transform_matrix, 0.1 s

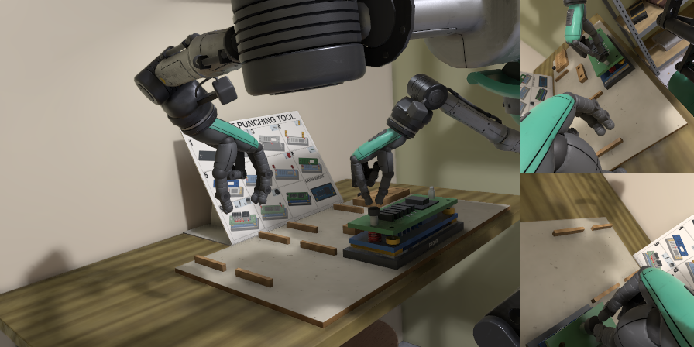R 377 7 936, 0 0 -100, 87 49 0, 0, tips 15 36 125, 16 55 126, 6 43 74, -10 40 66, -21 39 60. L 407 313 1001, -1 0 -100, 0 100 0, 48, tips 15 -15 124, 23 -78 125, 7 -78 126, -10 -40 66, -21 -39 59. Base. Camera -152 800 1178, 71 -67 -18, -70 -71 -9
right matrix: -0.490 0.872 -0.001 0.377 0.872 0.490 0.000 0.007 0.001 0.000 -1.000 0.936; gripper: 0.000; thumb: 0.015 0.036 0.125; index: 0.016 0.055 0.126; middle: 0.006 0.043 0.074; ring: -0.010 0.040 0.066; little: -0.021 0.039 0.060
left matrix: -1.000 0.005 -0.005 0.407 0.005 1.000 0.000 0.313 0.005 0.000 -1.000 1.001; gripper: 0.048; thumb: 0.015 -0.015 0.124; index: 0.023 -0.078 0.125; middle: 0.007 -0.078 0.126; ring: -0.010 -0.040 0.066; little: -0.021 -0.039 0.059
base: 0.000 0.000 0.000

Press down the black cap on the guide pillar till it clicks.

right matrix: -0.490 0.872 -0.001 0.378 0.872 0.490 0.000 0.007 0.001 0.000 -1.000 0.936; thumb: 0.015 0.041 0.125; index: 0.017 0.050 0.126
left index: 0.024 -0.078 0.125; middle: 0.007 -0.079 0.125; little: -0.022 -0.040 0.059
